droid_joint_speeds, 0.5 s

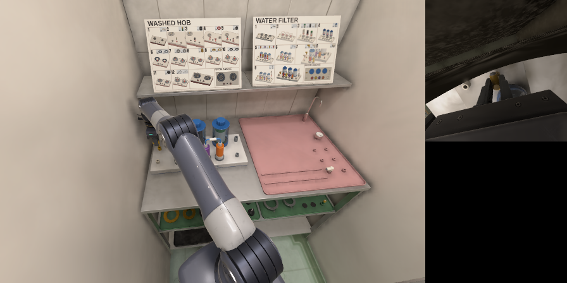R joints -8 72 27 3 79 -61, 723 110 100, 2 5 -100, 93 -36 0, 17. Torso joints 509. Base. Camera 16 119 738, 64 -30 -70, -43 -90 0

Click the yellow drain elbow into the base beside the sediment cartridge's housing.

[0.00, 0.02, 0.04, 0.01, -0.06, 0.01, 0.92, 0.000, 0.000, 0.000, 0.000]
